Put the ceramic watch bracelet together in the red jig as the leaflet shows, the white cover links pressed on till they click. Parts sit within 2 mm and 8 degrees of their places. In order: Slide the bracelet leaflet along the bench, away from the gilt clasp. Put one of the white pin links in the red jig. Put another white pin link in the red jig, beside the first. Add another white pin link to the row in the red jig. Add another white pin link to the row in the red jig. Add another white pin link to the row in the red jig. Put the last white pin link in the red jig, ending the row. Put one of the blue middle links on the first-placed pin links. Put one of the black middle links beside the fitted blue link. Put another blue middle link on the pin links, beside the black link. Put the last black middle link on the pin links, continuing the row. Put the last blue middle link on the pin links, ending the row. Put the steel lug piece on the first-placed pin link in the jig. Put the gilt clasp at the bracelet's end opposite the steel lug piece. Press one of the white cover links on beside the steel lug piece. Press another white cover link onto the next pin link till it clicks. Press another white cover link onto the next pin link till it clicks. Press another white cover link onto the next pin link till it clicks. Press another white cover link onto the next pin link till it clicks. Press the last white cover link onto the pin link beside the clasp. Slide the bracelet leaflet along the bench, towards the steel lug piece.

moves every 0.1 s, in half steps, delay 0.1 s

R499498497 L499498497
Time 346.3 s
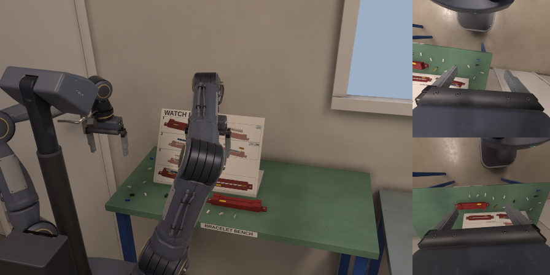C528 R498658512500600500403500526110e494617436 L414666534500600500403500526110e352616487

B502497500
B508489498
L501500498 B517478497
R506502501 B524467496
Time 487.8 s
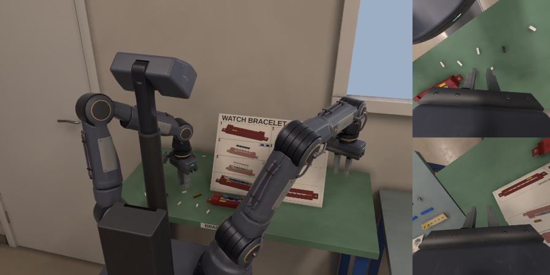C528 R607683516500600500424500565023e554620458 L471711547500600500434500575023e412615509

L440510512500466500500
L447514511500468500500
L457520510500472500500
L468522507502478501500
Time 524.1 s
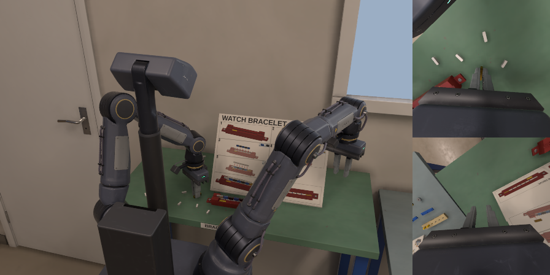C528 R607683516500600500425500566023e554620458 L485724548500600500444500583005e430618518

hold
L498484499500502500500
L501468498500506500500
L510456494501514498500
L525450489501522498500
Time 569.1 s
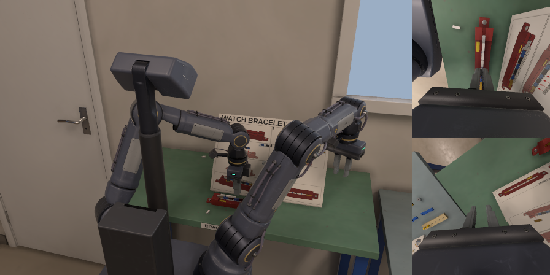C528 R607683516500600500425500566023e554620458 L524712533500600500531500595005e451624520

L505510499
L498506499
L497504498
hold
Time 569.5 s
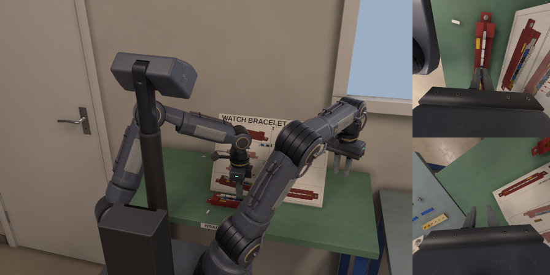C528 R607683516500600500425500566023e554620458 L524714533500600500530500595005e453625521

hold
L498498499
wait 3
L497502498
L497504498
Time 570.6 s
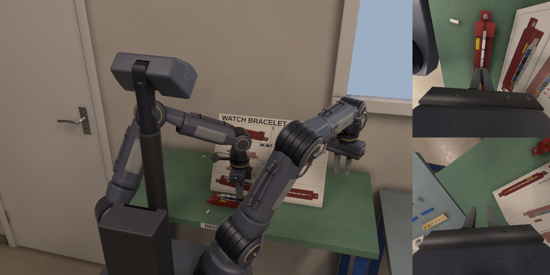C528 R607683516500600500425500566023e554620458 L524715533500600500530500595005e453625521

hold
hold
hold
L498504499
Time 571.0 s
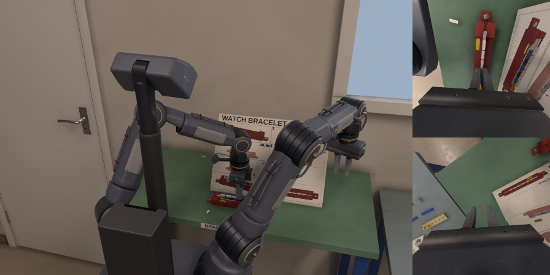C528 R607683516500600500425500566023e554620458 L524716533500600500530500595005e453625521

L498508499
L497510498
L497514498
hold
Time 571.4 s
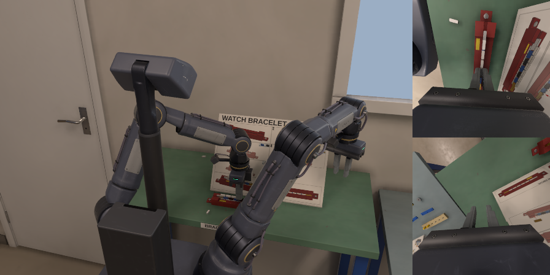C528 R607683516500600500425500566023e554620458 L524716533501600500530500595005e454625521

L497516498
hold
hold
L497510498
L497504498
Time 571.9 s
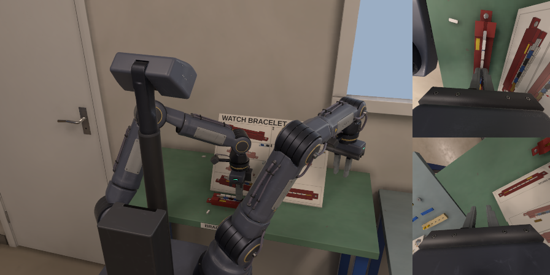C528 R607683516500600500425500566023e554620459 L524716533501600500530500595005e454625521

L497500498
L497498498500500500518
hold
hold
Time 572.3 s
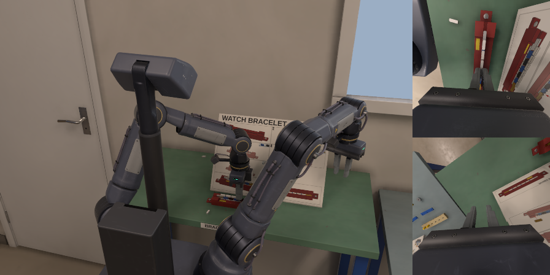C528 R607683516500600500425500566023e554620458 L524716533500600500530500595005e453625521

L498498499
hold
hold
hold
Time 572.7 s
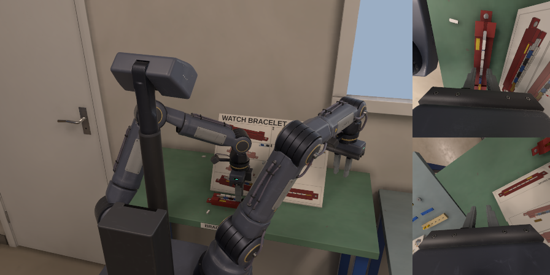C528 R607683516500600500425500566023e554620458 L524716533500600500530500595023e454625521

hold
L497482498
L497470498500498500500
L490472497500490500500
L482484495500478500500
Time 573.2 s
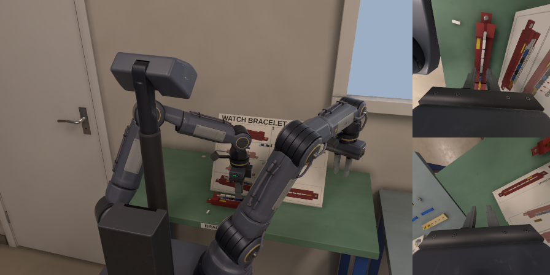C528 R607683516500600500425500566023e554620458 L524712532500600500527500596023e452624520

L474490492500470500500
L471494490500466500500
L470496492500464500500
L471498490500462500500
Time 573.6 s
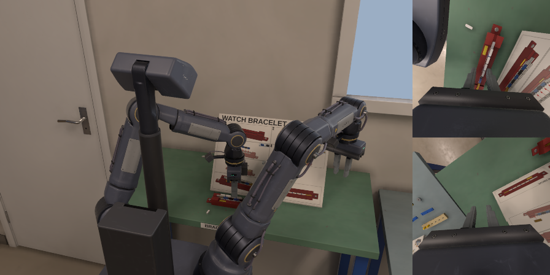C528 R607683516500600500425500566023e554620458 L518711531501600500503500600023e447621517

L471498490502464501500
L468498491500464500500
L470498492500464500500
L470498492500464500500
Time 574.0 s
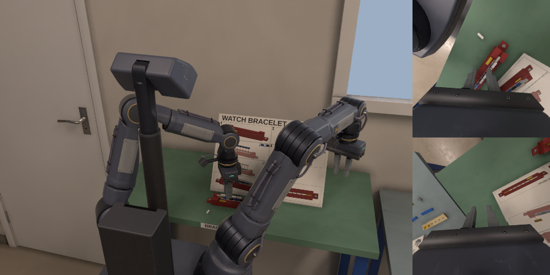C528 R607683516500600500425500566023e554620458 L513710529500600500475500597023e443618513

L469500489500464500500
L469500489500464500500
L471500490500464500500
L470502492500464500500
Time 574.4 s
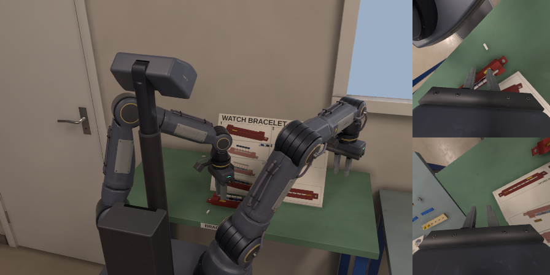C528 R607683516500600500425500566023e554620458 L507711527500600500450500587023e438616510

L468504491500464500500
L471504490500464500500
L471508490500464500500
L473510491500464500500
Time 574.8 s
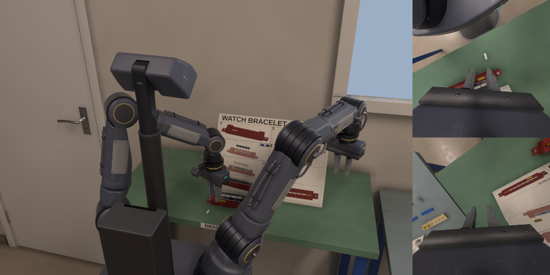C528 R607683516500600500425500566023e554620458 L501712526500600500429500570023e434615507

L476514493500466500500
L481516494500468500500
L484516496500472500500
L489516496500478500500
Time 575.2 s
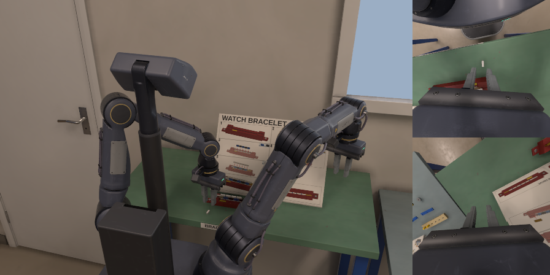C528 R607683516500600500425500566023e554620459 L497715525500600500414500551023e433615506

L492516498500484500500
L495516497500492500500
L497514498
L498510499
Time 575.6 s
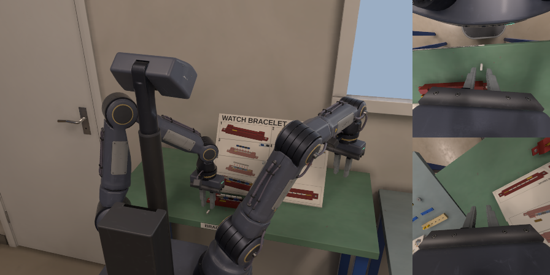C528 R607683516500600500425500566023e554620459 L496719524500600500410500544023e435615506

hold
hold
L497498498
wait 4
L497508498500498500500
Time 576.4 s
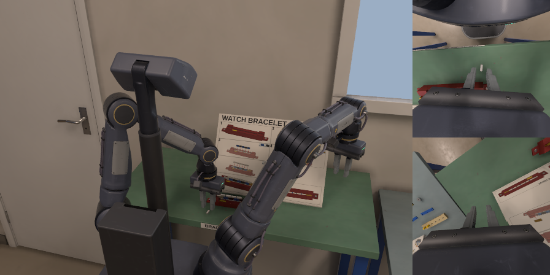C528 R607683516500600500425500566023e554620459 L496720524500600500410500544023e435615506

L497516498
L497520498
L498518499
L498512499
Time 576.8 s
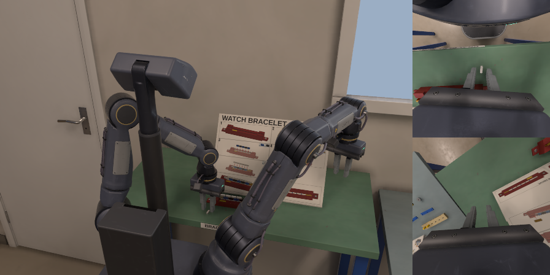C528 R607683516500600500425500566023e554620459 L496723524500600500410500543023e438616507

L498506499
hold
hold
L498498499500500500477
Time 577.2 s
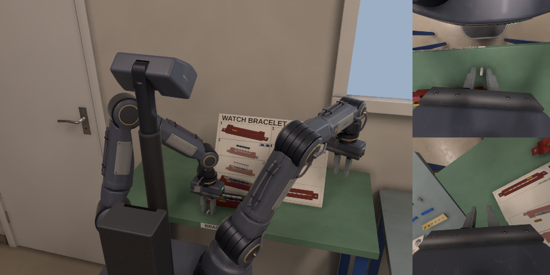C528 R607683516500600500425500566023e554620458 L496725524500600500410500543023e438616507

hold
hold
hold
hold
hold
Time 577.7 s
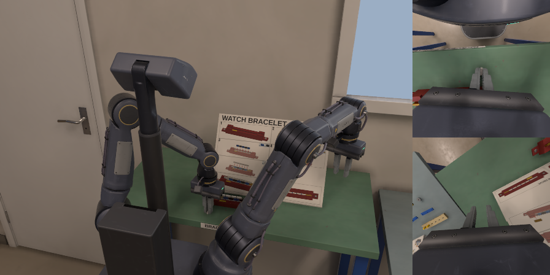C528 R607683516500600500425500566023e554620458 L496725524500600500410500543005e438616507

hold
hold
L497486498
L497474498501504498500
L500470500501514498500
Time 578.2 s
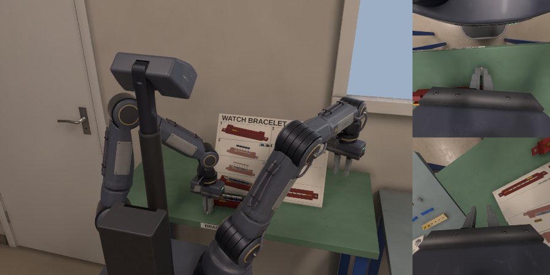C528 R607683516500600500425500566023e554620458 L496723524500600500410500544005e436615506

L502472501500524500500
L506472501500530500500
L511470501500534500500
L517472503500536500500
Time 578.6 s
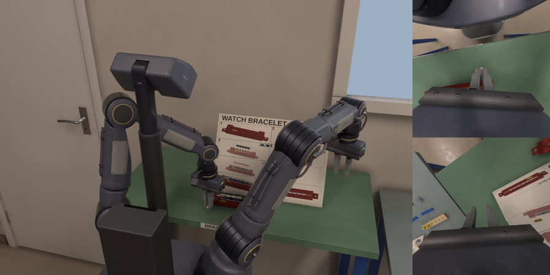C528 R607683516500600500425500566023e554620459 L497716525500600500420500560005e434615507

L521476503500534500500
L526482503500536500500e519504504
L528486504500536500500
L529488505500536500500
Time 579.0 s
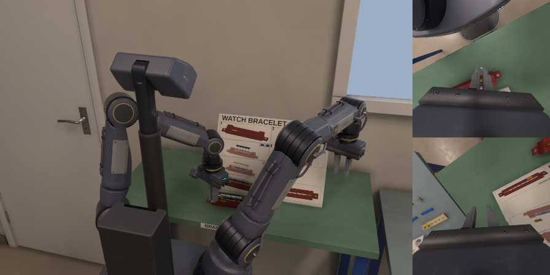C528 R607683516500600500425500566023e554620458 L503712526500600500439500579005e437616508

L531492506500536500500
L532494504501534498500
L529496505501534498500
L531498506500536500500
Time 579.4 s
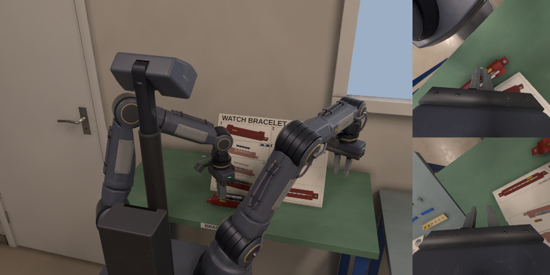C528 R607683516500600500425500566023e554620458 L510710527500600500461500592005e442618512

L531500506500536500500
L532500504500536500500
L532498504501536498500
L531500506501536498500
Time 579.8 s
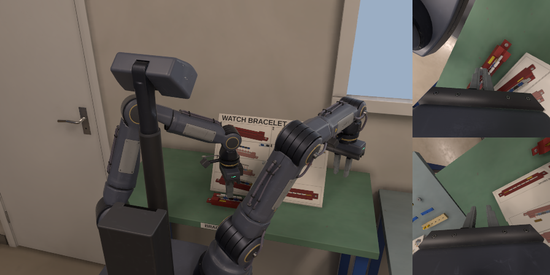C528 R607683516500600500425500566023e554620458 L517711529500600500488500599005e447620515

L529500505500534500500
L529500505500534500500
L528500504501532498500
L523502504501528498500
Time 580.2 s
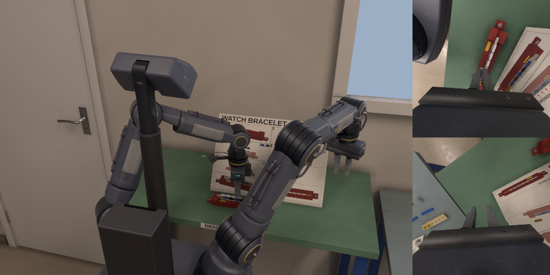C528 R607683516500600500425500566023e554620458 L524711530500600500514500599005e453623518

L520502505502522501500
L515506502500516500500
L512510500500508500500
L504510500
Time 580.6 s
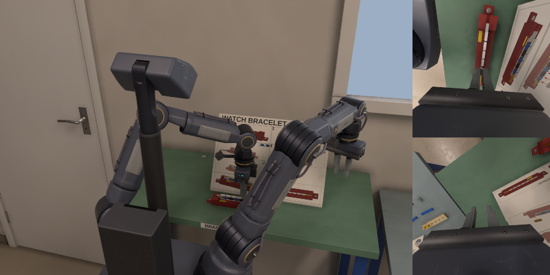C528 R607683516500600500425500566023e554620458 L529712531500600500529500596005e456626520

L500508500
hold
hold
hold
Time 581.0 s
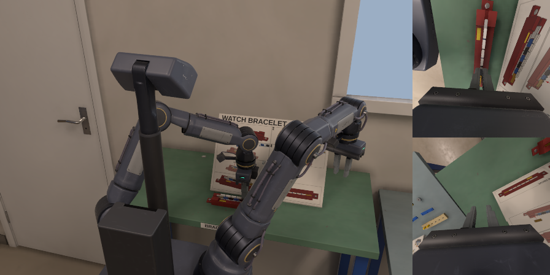C528 R607683516500600500425500566023e554620458 L529714531500600501529500596005e457626520

L497498498500502500500
hold
L498498499
hold
hold
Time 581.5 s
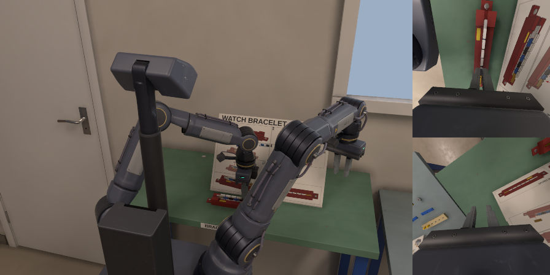C528 R607683516500600500425500566023e554620458 L529714531500600500530500595005e457626520

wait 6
L497502498
L497504498
L498506499
L498506499
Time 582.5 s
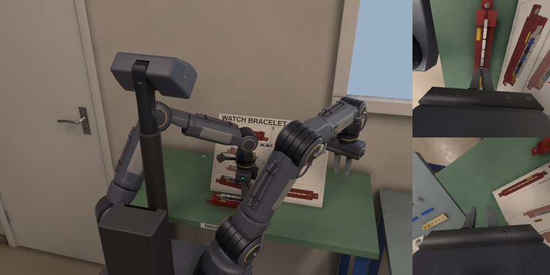C528 R607683516500600500425500566023e554620458 L529714531500600500530500595005e457627520

L497508498
L497508498
hold
hold
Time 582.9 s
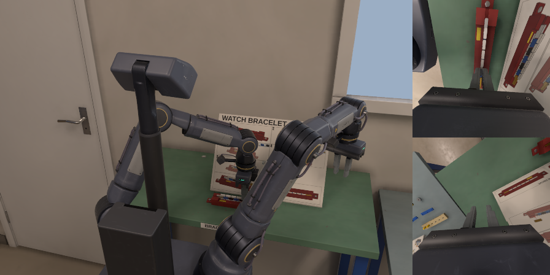C528 R607683516500600500425500566023e554620458 L529716531500600500530500595005e458627521

hold
L498504499
L498508499
L497510498
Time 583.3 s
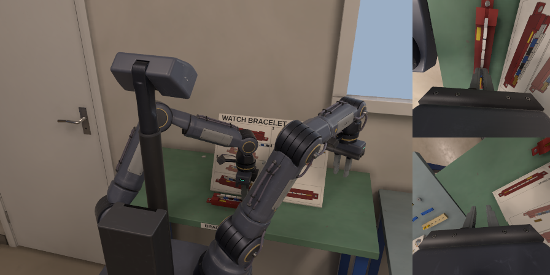C528 R607683516500600500425500566023e554620458 L529716531500600501530500595005e458627521

L497514498
hold
L497516498
hold
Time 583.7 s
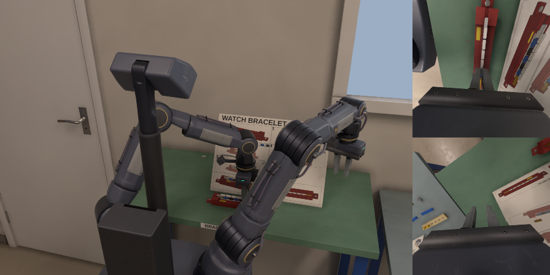C528 R607683516500600500425500566023e554620459 L529716531500600501530499595005e458627521

hold
L497510498
L497504498
L497500498
L497498498500500500518
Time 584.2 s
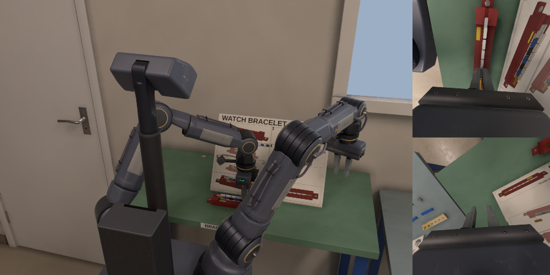C528 R607683516500600500425500566023e554620459 L529716531500600501530500595005e458627521

hold
hold
hold
hold
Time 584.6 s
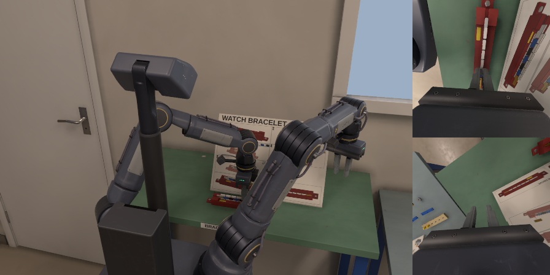C528 R607683516500600500425500566023e554620458 L529716531500600501530500595012e458627521

hold
hold
hold
L498482499500500500505
L494468503
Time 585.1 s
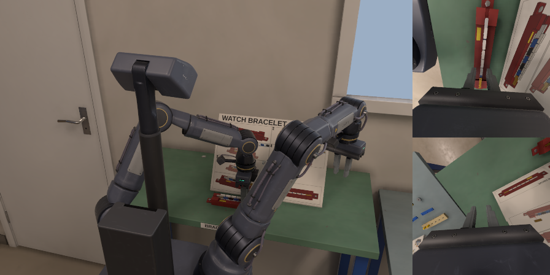C528 R607683516500600500425500566023e554620458 L529716531499600501530500595028e458627520

L474464517501492498500
L454466536501484498500
L434470552501480498500
L424474560501478498500
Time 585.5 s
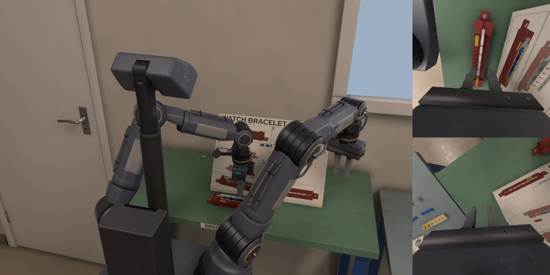C528 R607683516500600500425500566023e554620458 L523709537500600501522499597028e448623521

L418476564502476497500
L418476564502474497500
L419476565501474498500
L418476566501474498500
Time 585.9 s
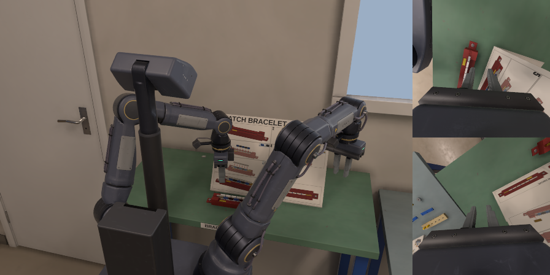C528 R607683516500600500425500566023e554620458 L506704550503600502504497600028e434619521

L420476567501476498500
L421478570501476498500
L431484576501476498500
L443490585502474497500
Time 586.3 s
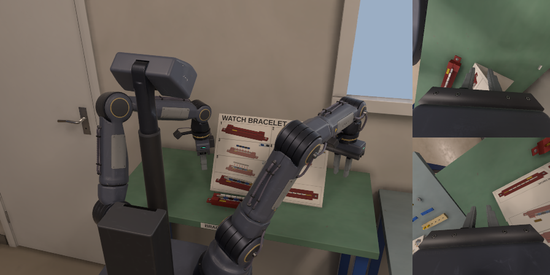C528 R607683516500600500425500566023e554620458 L489699566504600503485497599028e424619521

L463500594500474496500
L479510601499474497500
L499518603501476498500
L515524598502476497500
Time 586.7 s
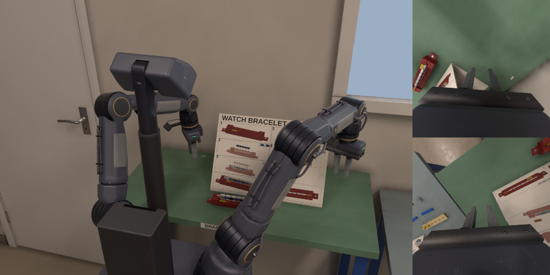C528 R607683517500600500425500566023e554620458 L482700587505600504467498594028e428623530

L524528599502474497500
L527530594502476497500
L529534590502476497500
L525538581502478497500
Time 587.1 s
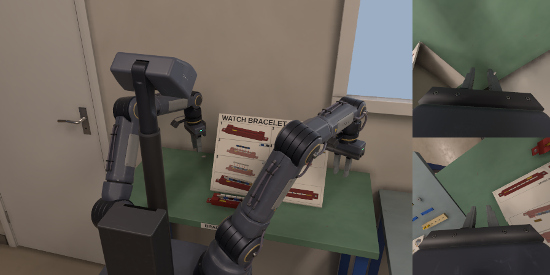C528 R607683516500600500425500566023e553620458 L487706608507600505450499587028e439635544

L521542565500480496500
L516542548500484496500
L509538528502488497500
L503530511
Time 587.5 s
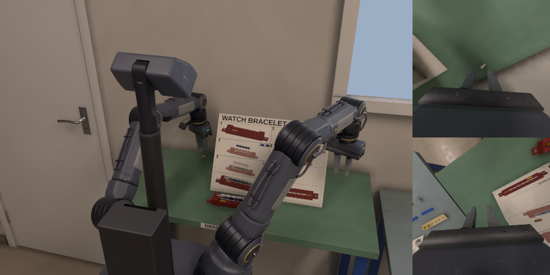C528 R607683517500600500425500566023e553620458 L492715621508600506439500579028e445646552

L499518502
L500510500
L498504499
hold
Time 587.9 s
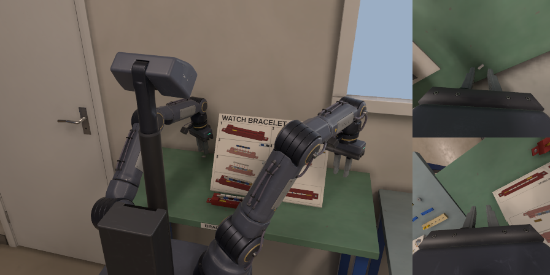C528 R607683516500600500425500566023e553620458 L492719622508599507438500578028e446647553

hold
hold
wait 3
L499508497
L501516498
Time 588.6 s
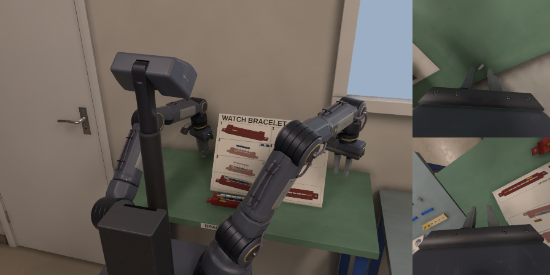C528 R607683516500600500425500566023e553620458 L492720622508599507438500578028e446646553

L500520500
L498518499
L497512498
L497506498
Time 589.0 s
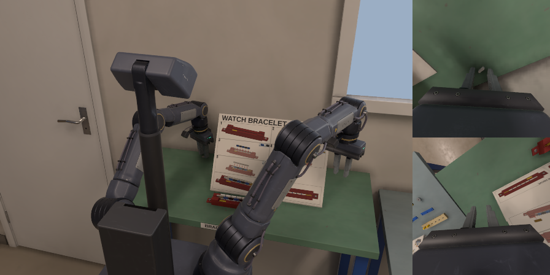C528 R607683516500600500425500566023e553620458 L492724622508599507438500578028e446648554

L498502499
hold
L498498499500500500472
hold
hold
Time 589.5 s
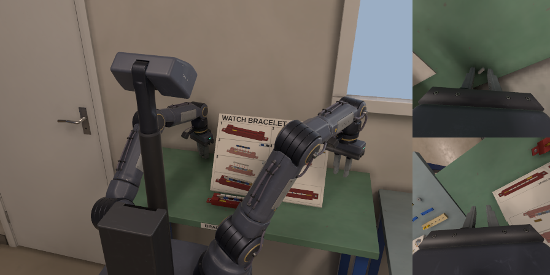C528 R607683516500600500425500566023e553620458 L492724622508599507438500578028e446648554

hold
hold
hold
hold
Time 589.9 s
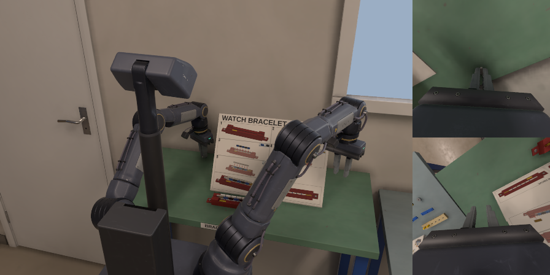C528 R607683516500600500425500566023e553620458 L492724622508599507438500578005e446648554

hold
L499490495
L500484488
L503486474
L505494464
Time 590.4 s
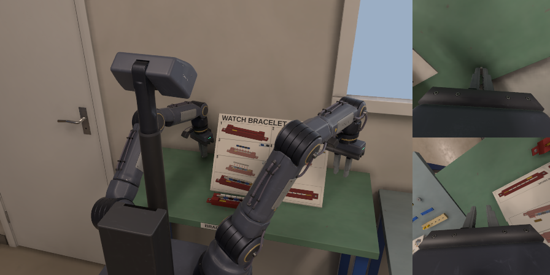C528 R607683516500600500425500566023e553620458 L493722621508599507438500578005e446645552

L503504470
L501508482
L500510491
L499506497500500500518
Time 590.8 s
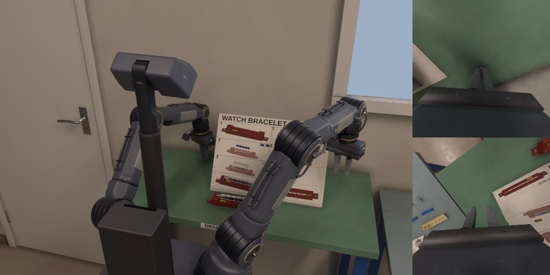C528 R607683516500600500425500566023e553620458 L494724615508599507438500578005e445643550

hold
hold
hold
hold
